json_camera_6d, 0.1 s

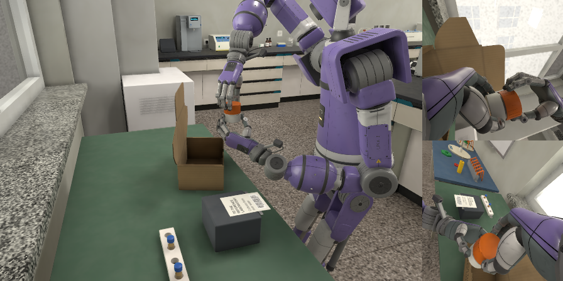R 72 -124 1024, 1 92 39, -45 35 -82, 49, tips 14 16 124, 21 80 126, 5 79 125, -12 74 122. L 75 -77 1034, -12 -82 56, 99 -6 13, 49, tips 16 -16 124, 21 -80 125, 4 -80 126, -12 -73 121. Base. Camera 1455, -1 -92 -39
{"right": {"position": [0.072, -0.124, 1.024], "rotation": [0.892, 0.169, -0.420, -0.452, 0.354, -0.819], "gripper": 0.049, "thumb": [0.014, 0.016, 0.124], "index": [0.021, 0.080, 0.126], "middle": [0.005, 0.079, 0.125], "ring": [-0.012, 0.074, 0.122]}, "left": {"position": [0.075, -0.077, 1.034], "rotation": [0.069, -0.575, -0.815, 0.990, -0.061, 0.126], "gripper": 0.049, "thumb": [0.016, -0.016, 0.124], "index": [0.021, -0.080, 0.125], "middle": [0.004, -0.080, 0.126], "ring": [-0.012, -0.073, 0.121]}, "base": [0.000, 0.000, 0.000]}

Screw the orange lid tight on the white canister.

{"right": {"position": [0.071, -0.124, 1.024], "rotation": [0.816, 0.218, -0.536, -0.579, 0.324, -0.749], "gripper": 0.034, "thumb": [0.017, 0.045, 0.117], "index": [0.021, 0.063, 0.123], "middle": [0.005, 0.067, 0.122], "ring": [-0.012, 0.074, 0.122]}, "left": {"position": [0.075, -0.077, 1.034], "rotation": [0.068, -0.577, -0.814, 0.990, -0.065, 0.128], "gripper": 0.034, "thumb": [0.021, -0.058, 0.109], "index": [0.020, -0.052, 0.119], "middle": [0.005, -0.064, 0.121], "ring": [-0.012, -0.073, 0.121]}, "base": [0.000, 0.000, 0.000]}
